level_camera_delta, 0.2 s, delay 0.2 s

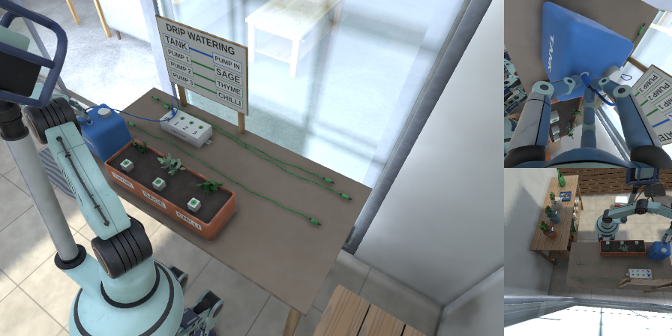R -643 873 966, 45 82 35, 66 -57 49, 13, tips 0 -20 147, 10 8 148, -9 7 148. Base. Camera 1855, 0 77 64, 100 0 0

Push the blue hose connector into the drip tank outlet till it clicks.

R500509500499500500487t500500500i488486491m507487493 B500500500
